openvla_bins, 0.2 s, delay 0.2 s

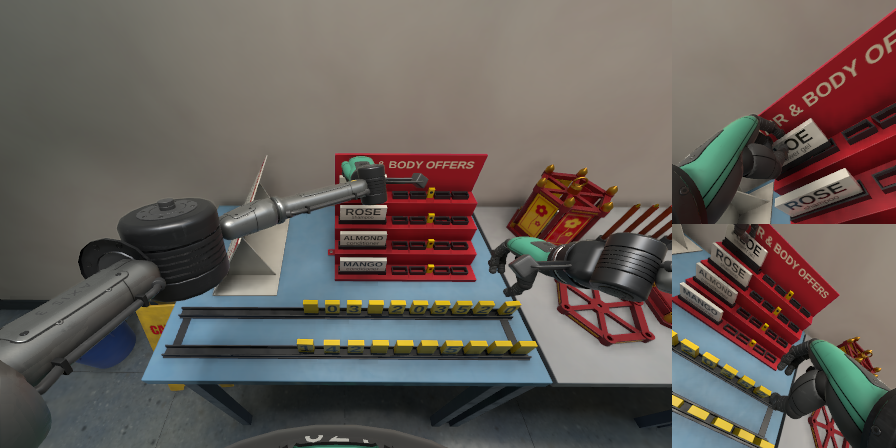R 329 108 539, 0 69 73, 0 -73 69, 35, tips 15 22 124, 23 72 125, 6 72 125, -10 40 66, -21 39 60. L 68 -99 728, -4 37 93, 7 93 -37, 0, tips 19 -60 114, 22 -79 127, 6 -36 72, -10 -40 66, -22 -39 60. Base. Head 0 46. Camera 669, 0 -69 -72

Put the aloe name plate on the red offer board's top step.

128 128 128 128 128 128 93 128 128 128 128 128 128 128 128 128 128 128 128 128 128 128 128 130 129 130 127 129 0 128 128 128 128 128 128 128 128 128 128 128 128 128 128 128 128 128 128 128 128
